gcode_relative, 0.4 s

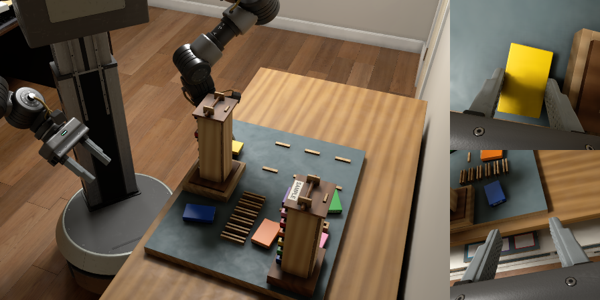R 573 -141 1010, 61 51 -61, 64 -77 0, 56. L 485 250 870, 33 27 -91, 63 -77 0, 47. Base. Camera 1441 -274 1756, -67 36 -64, 48 88 0

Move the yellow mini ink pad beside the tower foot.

T2 G91 G1 X-0.9 Y0.1 Z-7.8 A0.0 B0.0 C0.0 S41.2
